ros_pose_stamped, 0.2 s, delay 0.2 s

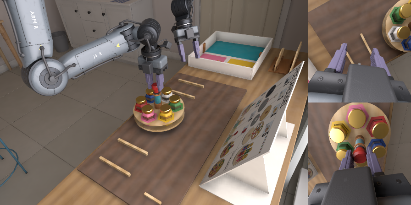R 200 -26 937, 0 -1 -100, -100 -8 0, 32. L 225 206 952, 33 -26 -91, -62 -79 0, 56. Base. Camera 631 -571 1402, -50 61 -62, 82 57 -10
right_pose: {position: {x: 0.1995, y: -0.0259, z: 0.9369}, orientation: {x: 0.735, y: -0.678, z: 0.004, w: 0.002}}
right_gripper: {position: 0.0322}
left_pose: {position: {x: 0.2254, y: 0.2060, z: 0.9522}, orientation: {x: 0.922, y: -0.319, z: 0.206, w: 0.072}}
left_gripper: {position: 0.0560}
base: {forward: 0.0000, left: 0.0000, turn_left: 0.000}

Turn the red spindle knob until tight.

right_pose: {position: {x: 0.1969, y: -0.0226, z: 0.9368}, orientation: {x: 0.381, y: -0.924, z: 0.001, w: -0.002}}
right_gripper: {position: 0.0442}
left_pose: {position: {x: 0.2245, y: 0.2070, z: 0.9522}, orientation: {x: 0.922, y: -0.319, z: 0.205, w: 0.072}}
